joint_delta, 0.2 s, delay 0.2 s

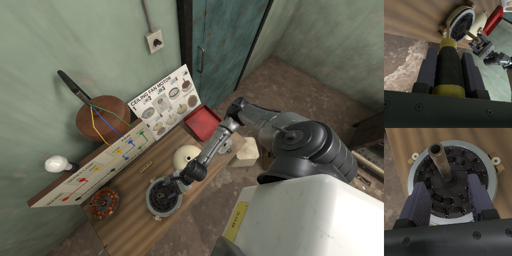R joints 29 41 -92 117 -11 -30 -131, 300 -24 940, 39 72 -57, 88 -48 0, 50. L joints 23 82 -53 106 -55 49 11, 374 383 1064, 9 -70 -71, 24 -67 70, 29. Torso joints 547. Base. Camera 193 -52 1674, 23 -37 -90, -85 -53 0

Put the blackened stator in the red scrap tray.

R531426487443530488496500 L500500500500501500499471 B500500500
